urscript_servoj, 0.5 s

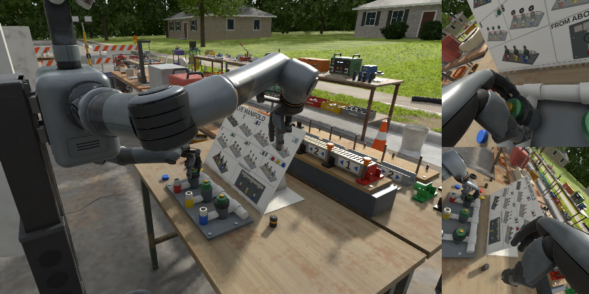R joints 26 97 -16 106 123 -67 -39, 520 -361 369, 0 0 -100, 54 84 0, 46, tips 17 16 124, 26 78 125, 6 78 125, -13 40 67. L joints 5 10 -49 106 -27 -100 84, 454 74 87, 0 0 -100, -77 -63 0, 59, tips 17 -8 124, 27 -83 125, 6 -84 125, -13 -40 67. Torso joints 769. Base. Camera -14 -903 665, 49 78 -39, 85 -53 0
servoj([0.4593, 1.6969, -0.2736, 1.8501, 2.1493, -1.1744, -0.6775]) # right
rq_move(134) # right
set_thumb([0.017, 0.016, 0.124]) # right
set_index([0.026, 0.078, 0.125]) # right
set_middle([0.006, 0.078, 0.125]) # right
set_ring([-0.013, 0.040, 0.067]) # right
servoj([0.0873, 0.1721, -0.8476, 1.8475, -0.4755, -1.7478, 1.4662]) # left
rq_move(100) # left
set_thumb([0.017, -0.008, 0.124]) # left
set_index([0.027, -0.083, 0.125]) # left
set_middle([0.006, -0.084, 0.125]) # left
set_ring([-0.013, -0.040, 0.067]) # left
set_torso([0.769])
set_base([0.000, 0.000, 0.0000])

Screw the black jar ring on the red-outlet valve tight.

servoj([0.4627, 1.6953, -0.2748, 1.8528, 2.1457, -1.1748, -0.6727]) # right
set_index([0.027, 0.078, 0.125]) # right
set_ring([-0.013, 0.040, 0.066]) # right
servoj([0.0675, 0.2703, -0.8526, 1.9344, -0.3996, -1.6344, 1.3212]) # left
rq_move(116) # left
set_thumb([0.017, -0.016, 0.124]) # left
set_index([0.027, -0.084, 0.125]) # left
set_middle([0.006, -0.085, 0.125]) # left
set_ring([-0.013, -0.040, 0.066]) # left
set_base([0.000, 0.000, -0.0001])
